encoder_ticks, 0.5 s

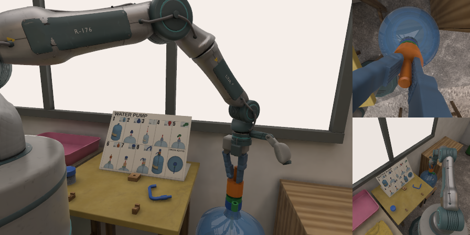R joints 39 67 69 0 44 157, 561 -432 104, 1 0 -100, -28 -96 0, 15. Torso joints 328. Base. Camera -159 -501 465, 90 39 -21, 41 -91 3
2494,2812,2828,2050,2544,3835,15,328,0,0,2048

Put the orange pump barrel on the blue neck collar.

2494,2807,2837,2049,2540,3938,12,328,0,0,2048
